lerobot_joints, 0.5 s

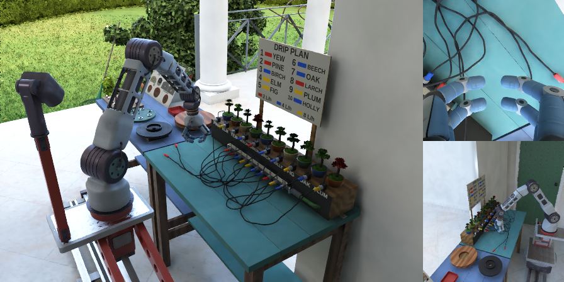R joints 65 32 104 -9 42 -106, 492 -520 118, -7 -9 -99, 68 72 -11, 21, tips 19 -18 130, 18 18 130, -18 19 130, -18 -19 130. Torso joints 408. Base. Camera -831 299 915, 73 -50 -46, -56 -83 0
{"j1.pos": 65.5, "j2.pos": 31.6, "j3.pos": 104.0, "j4.pos": -8.8, "j5.pos": 42.0, "j6.pos": -105.6, "grip.pos": 16, "thumb_x.pos": 18.8, "thumb_y.pos": -18.5, "thumb_z.pos": 130.5, "index_x.pos": 18.4, "index_y.pos": 18.3, "index_z.pos": 130.5, "middle_x.pos": -18.4, "middle_y.pos": 18.6, "middle_z.pos": 130.5, "ring_x.pos": -18.4, "ring_y.pos": -18.7, "ring_z.pos": 130.3, "t1.pos": 408.1, "forward.pos": 0.0, "left.pos": 0.0, "turn_left.pos": 0.0}

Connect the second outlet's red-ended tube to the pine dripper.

{"j1.pos": 56.7, "j2.pos": 30.5, "j3.pos": 111.2, "j4.pos": -12.8, "j5.pos": 33.4, "j6.pos": -113.9, "grip.pos": 16, "thumb_x.pos": 18.8, "thumb_y.pos": -19.1, "thumb_z.pos": 130.5, "index_x.pos": 18.4, "index_y.pos": 18.1, "index_z.pos": 130.5, "middle_x.pos": -18.4, "middle_y.pos": 18.9, "middle_z.pos": 130.3, "ring_x.pos": -18.4, "ring_y.pos": -19.4, "ring_z.pos": 130.1, "t1.pos": 408.1, "forward.pos": 0.0, "left.pos": 0.0, "turn_left.pos": 0.0}
